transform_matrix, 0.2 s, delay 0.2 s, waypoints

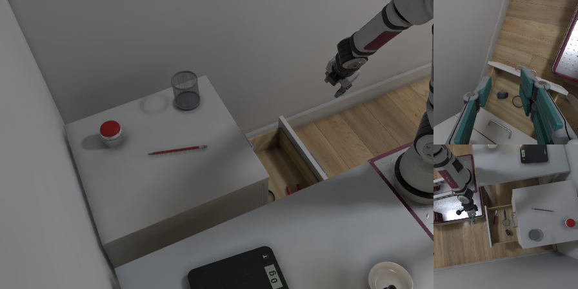R 424 -371 782, -16 -41 -90, -31 88 -35, 43. Camera 1142 553 1902, -20 -60 -77, -91 40 -7
matrix: -0.936 -0.314 -0.157 0.424 -0.227 0.881 -0.414 -0.371 0.268 -0.352 -0.897 0.782; gripper: 0.043

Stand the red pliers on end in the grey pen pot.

matrix: -0.995 -0.089 -0.049 0.447 -0.066 0.932 -0.357 -0.370 0.077 -0.352 -0.933 0.702; gripper: 0.028
